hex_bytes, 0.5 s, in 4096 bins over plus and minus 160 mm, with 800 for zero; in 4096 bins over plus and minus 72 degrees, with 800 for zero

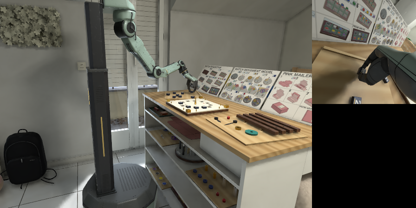R 339 323 1743, 0 100 0, 90 0 -43, 9, tips 19 36 148, 21 76 150, 8 53 82, -13 48 73. Base. Camera 371, 0 25 97, 100 0 0

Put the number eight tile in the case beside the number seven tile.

4288516287F87FD6FEFFF80080080080080080080280F7C080081B7C5800800800
